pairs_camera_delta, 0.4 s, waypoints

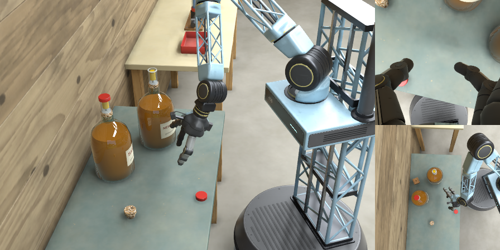R -26 93 1822, -40 76 51, -9 -59 81, 81, tips 0 -60 176, 30 125 157, 0 44 175, -30 125 157. Camera 1254, -3 -82 -57

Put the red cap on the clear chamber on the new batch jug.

position x=+36 y=+78 z=-18 rotation rx=+0.4 ry=-7.0 rz=-9.4 grip=-20 thumb thumb_x=+0 thumb_y=+15 thumb_z=-5 index index_x=+0 index_y=+0 index_z=+0 middle middle_x=+0 middle_y=-6 middle_z=-10 ring ring_x=+0 ring_y=+0 ring_z=+0
